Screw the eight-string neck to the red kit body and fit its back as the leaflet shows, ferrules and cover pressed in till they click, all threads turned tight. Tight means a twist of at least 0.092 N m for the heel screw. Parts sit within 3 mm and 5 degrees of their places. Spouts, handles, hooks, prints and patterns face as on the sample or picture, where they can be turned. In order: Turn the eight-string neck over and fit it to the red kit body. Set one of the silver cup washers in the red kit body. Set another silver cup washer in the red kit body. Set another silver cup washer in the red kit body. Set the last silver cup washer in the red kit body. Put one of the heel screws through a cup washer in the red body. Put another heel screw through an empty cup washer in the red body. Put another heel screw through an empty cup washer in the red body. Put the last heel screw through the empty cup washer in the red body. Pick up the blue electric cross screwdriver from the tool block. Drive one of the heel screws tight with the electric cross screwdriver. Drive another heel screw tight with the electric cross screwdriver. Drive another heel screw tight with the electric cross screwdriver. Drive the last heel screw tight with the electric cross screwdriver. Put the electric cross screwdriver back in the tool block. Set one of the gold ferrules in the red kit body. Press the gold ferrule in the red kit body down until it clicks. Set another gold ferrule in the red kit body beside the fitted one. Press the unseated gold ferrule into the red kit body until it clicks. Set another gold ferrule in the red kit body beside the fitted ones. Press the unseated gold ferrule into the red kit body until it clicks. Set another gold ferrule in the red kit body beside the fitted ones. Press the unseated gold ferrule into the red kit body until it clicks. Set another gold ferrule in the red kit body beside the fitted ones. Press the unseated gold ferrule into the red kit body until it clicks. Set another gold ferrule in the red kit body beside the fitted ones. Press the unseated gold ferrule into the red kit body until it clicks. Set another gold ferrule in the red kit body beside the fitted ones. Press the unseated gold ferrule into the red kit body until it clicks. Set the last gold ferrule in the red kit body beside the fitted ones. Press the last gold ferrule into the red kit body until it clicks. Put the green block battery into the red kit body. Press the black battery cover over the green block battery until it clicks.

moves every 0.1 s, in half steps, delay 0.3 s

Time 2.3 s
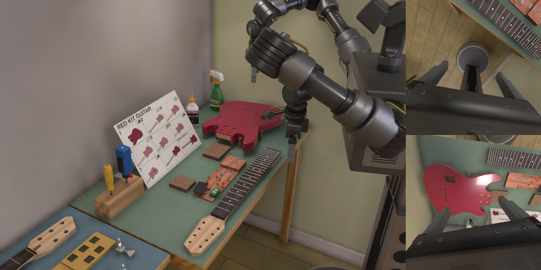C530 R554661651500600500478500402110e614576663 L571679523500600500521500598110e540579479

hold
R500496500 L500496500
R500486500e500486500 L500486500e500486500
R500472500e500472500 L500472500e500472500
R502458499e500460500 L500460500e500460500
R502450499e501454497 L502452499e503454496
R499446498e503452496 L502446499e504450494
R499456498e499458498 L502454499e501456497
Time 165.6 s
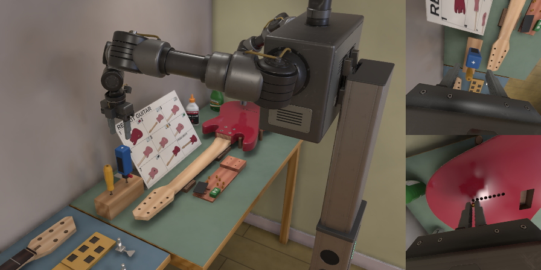C530 R549718701500600500585500448008e583610665 L424674544500600500585500448060e450582493

R500516500
R500516500
R500512500
R500508500
R500504500
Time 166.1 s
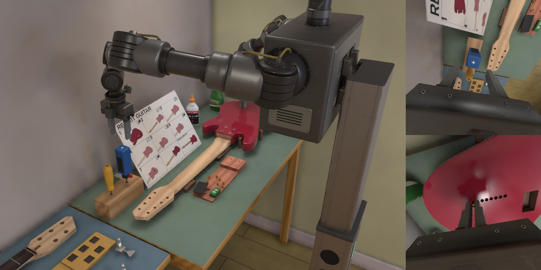C530 R549721701500600500585500448008e582613664 L424674544500600500585500448060e450582493

hold
hold
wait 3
R500500500500500500510
R500500500500500500505
hold
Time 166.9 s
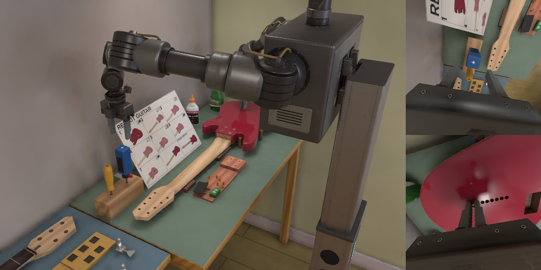C530 R549723701500600500585500448008e581614663 L424674544500600500585500448060e450582493

hold
R500498500
R500496500
R500496500500500500487
hold
hold
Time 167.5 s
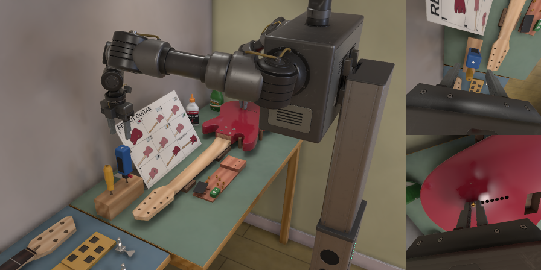C530 R549723701500600500585500448013e581614663 L424674544500600500585500448060e450582493

hold
hold
R500504500
R499510499
R500516497
R501520499
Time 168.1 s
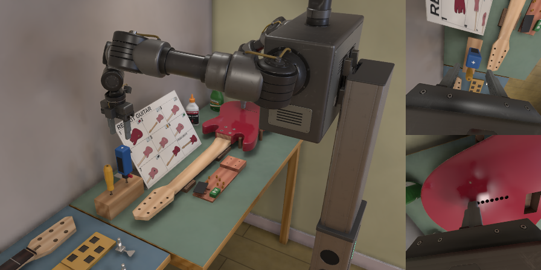C530 R549722701500600500585500448000e581614663 L424674544500600500585500448060e450582493

R501528499
R501536499
R501540499
R501542499
hold
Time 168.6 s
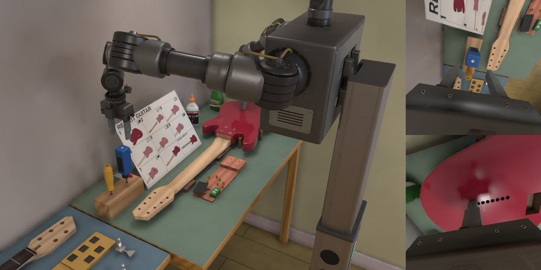C530 R549723701499600501585501448000e580616662 L424673543500600501585501448060e450582493

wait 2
R501536499
R501530499
R501520499
R501510499
R499494493
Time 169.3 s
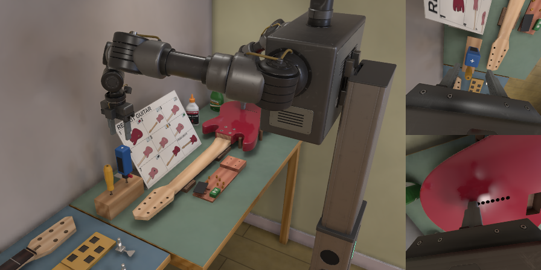C530 R549723701499600501585501448000e579617662 L424673543500600501585501448060e450582493

R494480483e517472509
R487470465e520460511
R483470443500500500516
R476480419
R466488404
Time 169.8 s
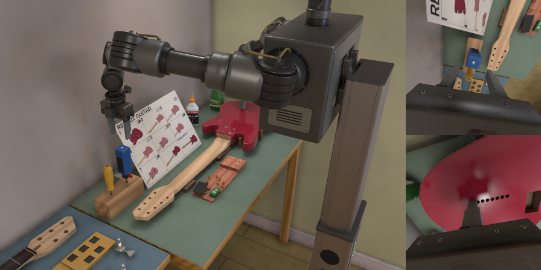C530 R548722700500600500586500448000e582613664 L424674545500600500585500448060e450582493

R459496388500500500500
R457500377e484496496
R457500371e466502491
R455498373e456510487
R455500370e449514483
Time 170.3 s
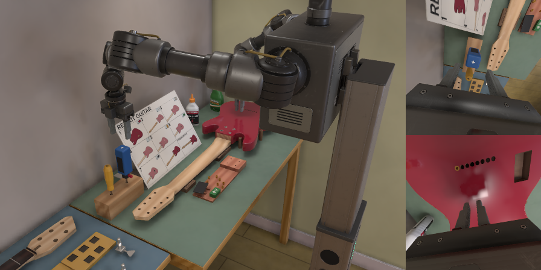C530 R541717679500600500585500448016e585607666 L424673544500600500585500448060e450582493

R455500370e438516477
R455500373e431520470
R457502374e425518464
R455500370
R455500370
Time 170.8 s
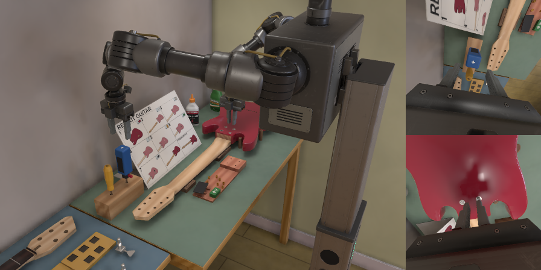C530 R529717645500600501585501448016e574609662 L424674544500600500585500448060e450582493

R455500373
R457502374
R457512377e415526420
R458522381e420528413
R462532388
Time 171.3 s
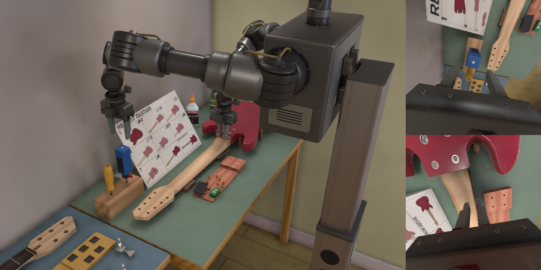C530 R517717612500600500585500448016e553615649 L424674544500600500585500448060e450582493

R466542398
R471544416
R478544435
R485534456
R490524473
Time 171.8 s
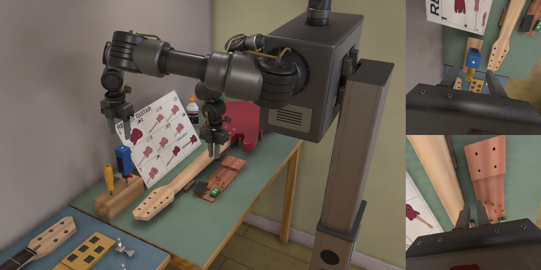C530 R507724582500600500586500448016e534624627 L424674544500600500585500448060e450582493

R496512487
hold
hold
hold
hold
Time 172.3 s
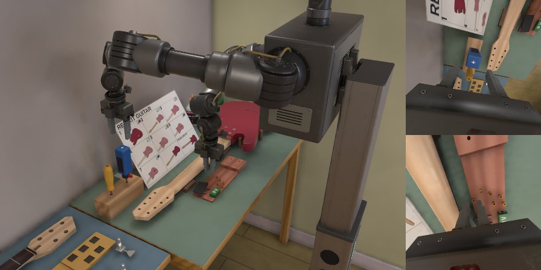C530 R503732571500600500585500448016e530631616 L424674544500600500585500448060e450582493

hold
hold
R500500503
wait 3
R500504497
R500510497
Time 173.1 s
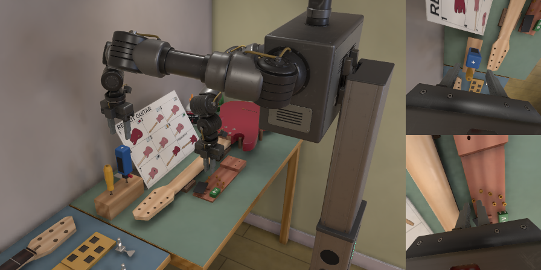C530 R503732571500600500586500448016e530631616 L424674544500600500585500448060e450582493

R500518497
R500524500
R500524500
R500520500
R500516497
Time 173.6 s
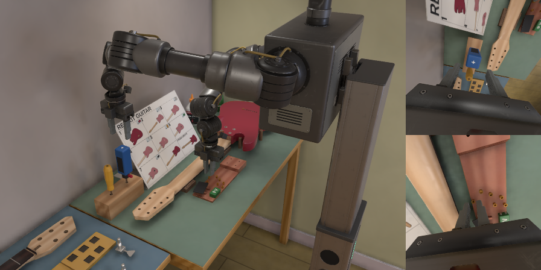C530 R503734571500600500585500448016e530632615 L424674544500600500585500448060e450582493

R501510499
hold
R500500500500502500500
R500500500500502500484
hold
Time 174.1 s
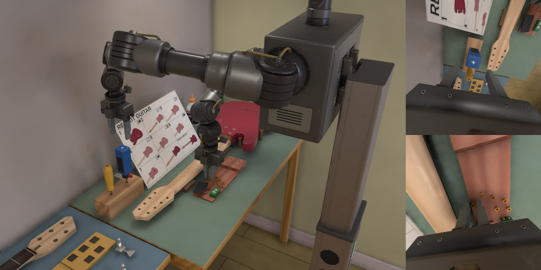C530 R503739571500600500586500448016e531636613 L424674544500600500585500448060e450582493

hold
hold
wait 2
R500492500
R500484500e494484506
R501470504
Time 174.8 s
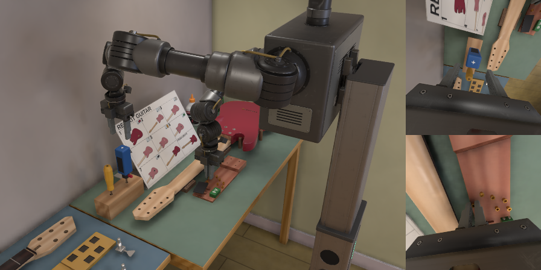C530 R503739571500600500585500447007e531636613 L424674544500600500585500448060e450582493

R506460511
R510448527
R515440544
R525442565
R532448584
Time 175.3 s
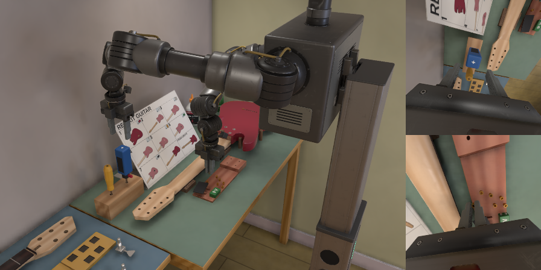C530 R503732572500600500585500447007e530632616 L424674544500600500585500448060e450582493

R539460602e553456588
R543472612e566460589
R546486620e577468587
R546496623e585476580
R546500626e587476571
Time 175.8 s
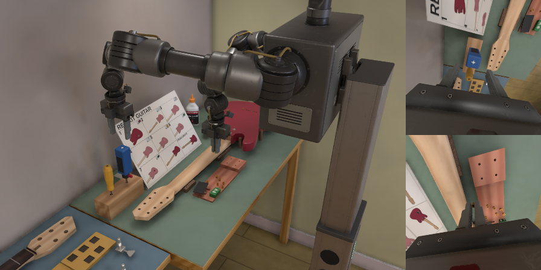C530 R511719593500600500585500447007e538621635 L424674544500600500585500448060e450582493

R548500625e587476563
R546500623e589476556
R546500623e585480546
R546500626e580478538
R546500626e572482530
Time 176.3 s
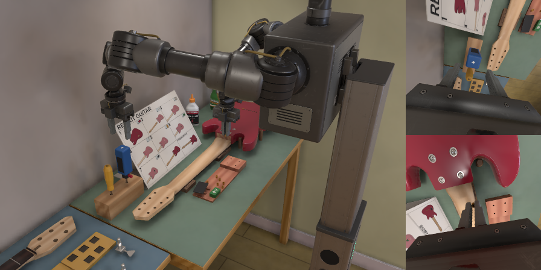C530 R523718625500600500585500448007e560614655 L424674544500600500585500448060e450582493

R548500627e566482524
R548500625e555484519
R546500626e547488513
R545498625e537492509
R546500620e520496506
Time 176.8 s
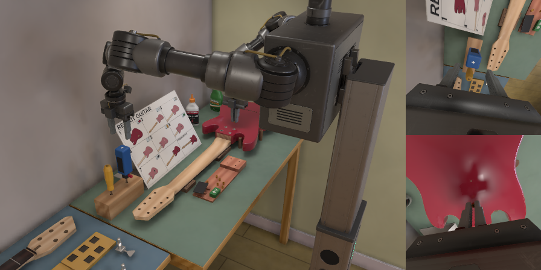C530 R536718658500600500585500447007e580609664 L424674544500600500585500448060e450582493

R543500612
R535498598
R528500576
R520500554
R513500535
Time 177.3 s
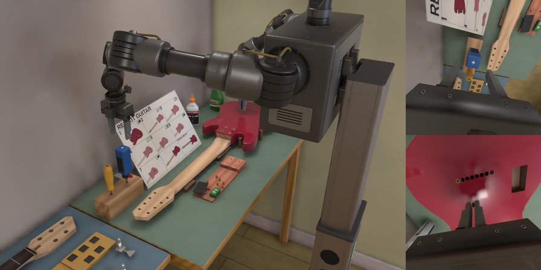C530 R547718689500600500585500447007e588607666 L424674544500600500585500448060e450582493

R506498517
hold
R500500500
hold
hold
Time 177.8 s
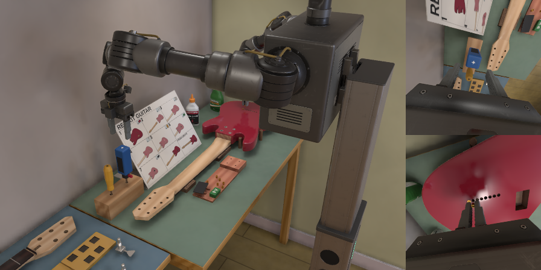C530 R551718700500600500585500447007e586609665 L424674544500600500585500448060e450582493

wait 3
R500498497
hold
hold
R500500500
hold
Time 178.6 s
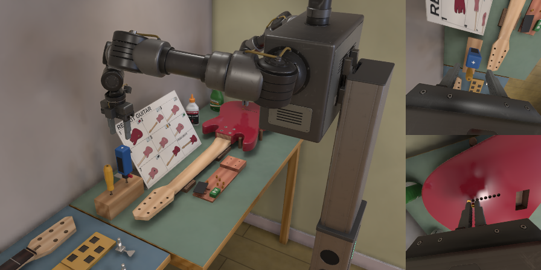C530 R551718699500600500585500447007e586609665 L424674544500600500585500448060e450582493

hold
R500504500
R500510500
R500516500
R500520500
R500518500
R500514500
R500508500
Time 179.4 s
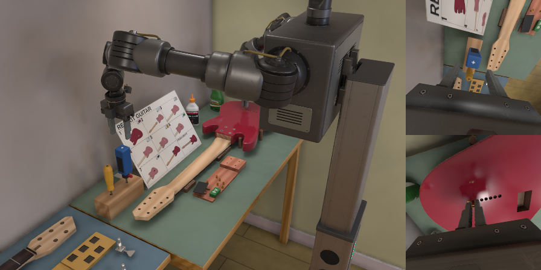C530 R551720700500600500585500447007e586611665 L424674544500600500585500448060e450582493

R500504500
R500502500
hold
hold
hold
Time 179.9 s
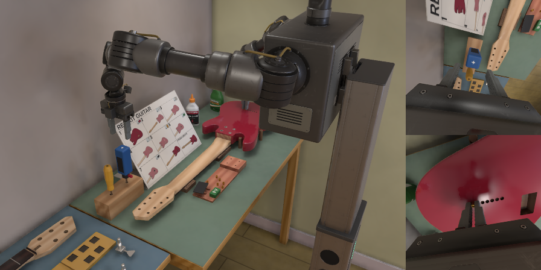C530 R551723700500600500585500447007e584613664 L424674544500600500585500448060e450582493

hold
R500500500500498500510
R500500500500498500506
R500500500500500500500
hold
R501496499
R501494499
R500494500500500500487
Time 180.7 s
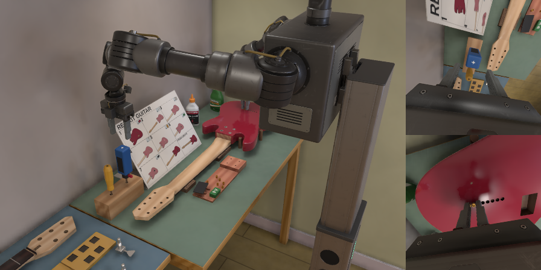C530 R551723700500600500585500448013e584614664 L424674544500600500585500448060e450582493

hold
hold
hold
hold
R500504500
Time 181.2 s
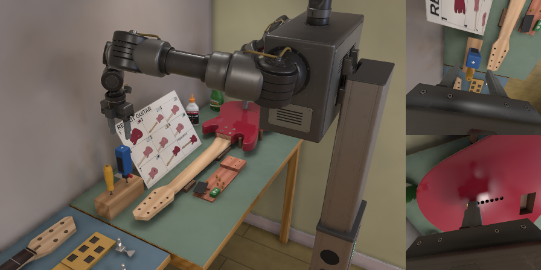C530 R551722700500600500585500448000e584613664 L424674544500600500585500448060e450582493

R500510500
R500516497
R500522497
R501530499
R501538499
R501542499
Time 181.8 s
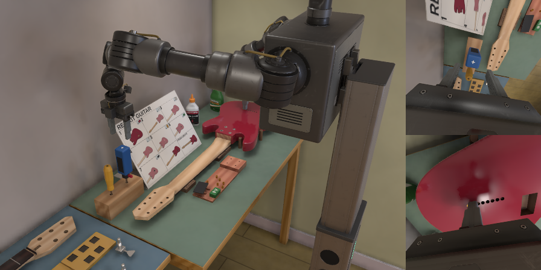C530 R551723700500600501585501448000e584614664 L424673544500600501585500448060e450582493

R501544499
hold
hold
hold
R501538499
R501534499
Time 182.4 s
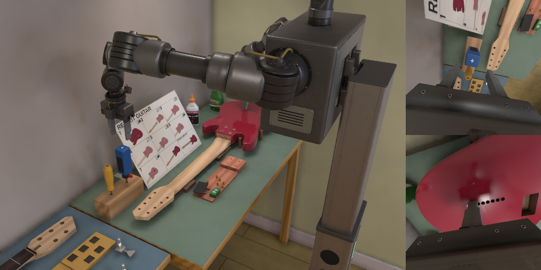C530 R551723700499600502585501447000e583615663 L425673543500600501585501448060e450582493

R501524499
R500514497
R499500493
R494484486
R489474469
R485468450500500500516
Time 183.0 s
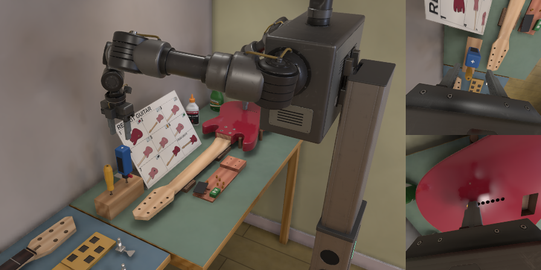C530 R551723700500600501585500448000e583614664 L424674544500600501585500448060e450582493

R478476426e518470507
R468486411e504478504
R461496395e494488500
R455498384
R455500375
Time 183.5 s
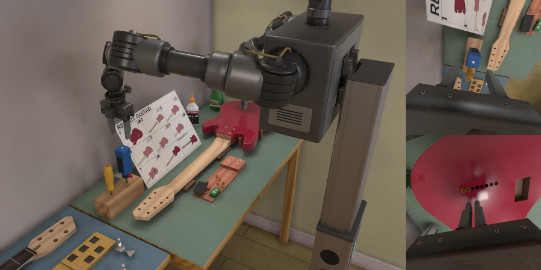C530 R547718690500600500585500448015e588608666 L424673544500600500585500448060e450582493

R458500375
R457500374
R455498375e441512480
R455500378e434512476
R455500378e427516469
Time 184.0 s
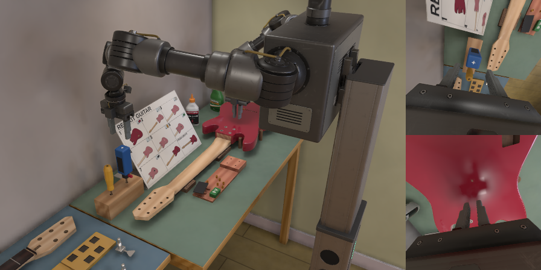C530 R537718660500600500585500448016e583608665 L424674544500600500585500448060e450582493

R457502377e421522460
R454500374e415524452
R455500375e414522445
R455498375e413520437
R457500377e413518429
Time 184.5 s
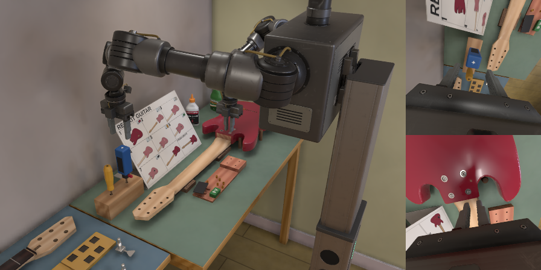C530 R525717628500600500585500448016e565612657 L424674544500600500585500448060e450582493

R457504377
R457512380
R458522387
R462534394
R465540405
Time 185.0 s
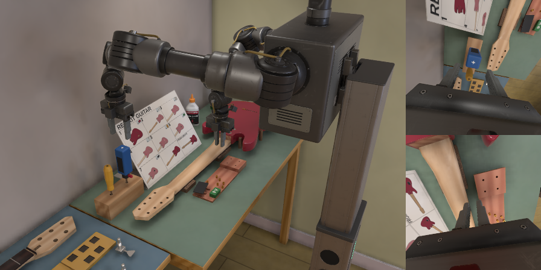C530 R513718596500600500585500448016e542618640 L424674544500600500585500448060e450582493

R473544422e468534422
R479542439e479528436
R485534459e489522455
R490522473
R496510487
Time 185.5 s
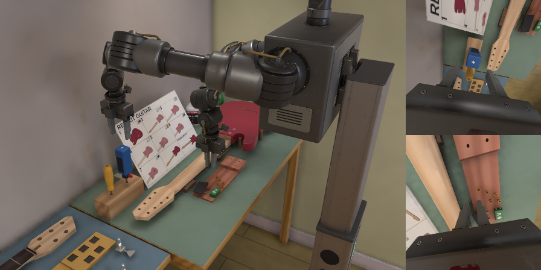C530 R504726570501600500585500448016e529628616 L424674544500600500585500448060e450582493

R500504497
hold
hold
hold
hold
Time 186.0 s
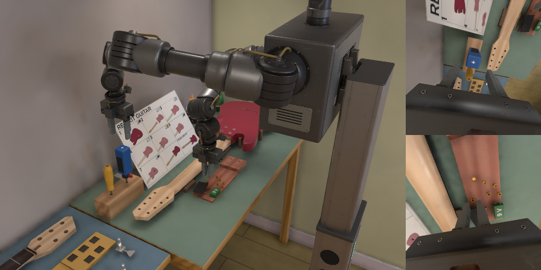C530 R501732563500600500585500448016e527632609 L424674544500600500585500448060e450582493

hold
R500506500
R500512500
R499518499
R497522500
R499524499
R500522500
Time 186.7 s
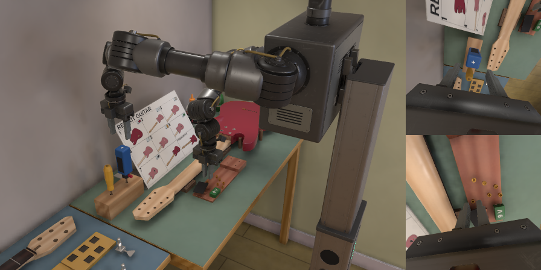C530 R501733563500600500585500448016e527632609 L424674544500600500585500448060e450582493

R500514500
R500508500
R500504500
hold
hold
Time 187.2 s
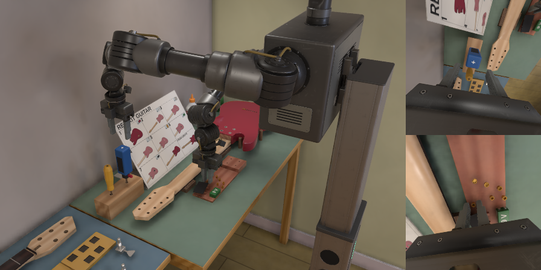C530 R501738563500600500585500448016e528636607 L424674544500600500585500448060e450582493

R500500500499500501484
hold
R500500500500500500500
R501500499
hold
hold
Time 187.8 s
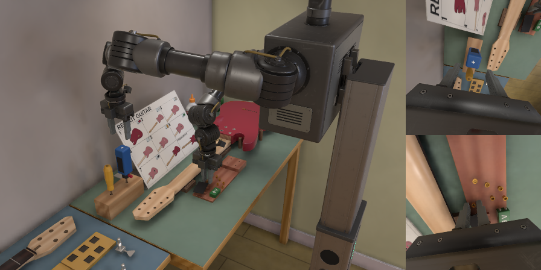C530 R501739563500600500585500448013e528636607 L424674544500600500585500448060e450582493

hold
hold
R501492501
R501482501
R503468506
R504458513
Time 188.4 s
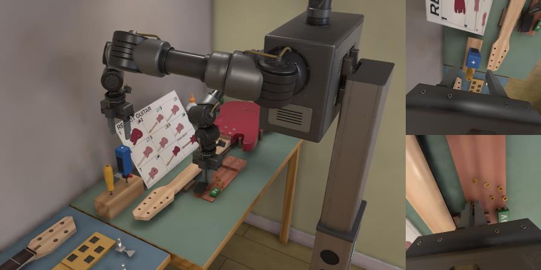C530 R501739563500600500585500448007e528636607 L424674544500600500585500448060e450582493

R511446531
R520438548e507452561
R528440571
R535448592
R542464608
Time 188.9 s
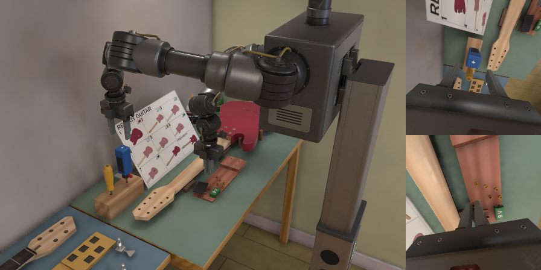C530 R502728568499600500585500448007e528631613 L424674544500600500585500448060e450582493

R548478619
R550490627e580472595
R550496627e586474587
R550500630e590474580
R549500629e593474571
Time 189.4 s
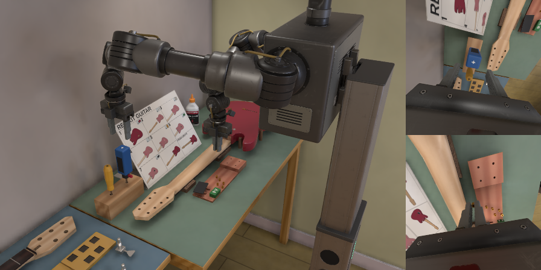C530 R513718594500600500585500448007e540620636 L424674544500600500585500448060e450582493

R550500630e595476561
R550500627e589478550
R550500627e588478543
R550500630e579480534
R549500629e572480527
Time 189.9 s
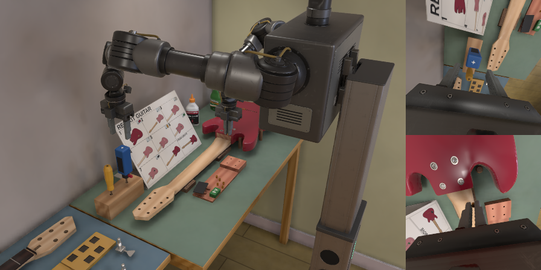C530 R526718628500600500585500448007e563613656 L424674544500600500585500448060e450582493

R549500629e566482521
R550500627e552486516
R548500627
R548498627
R546500618
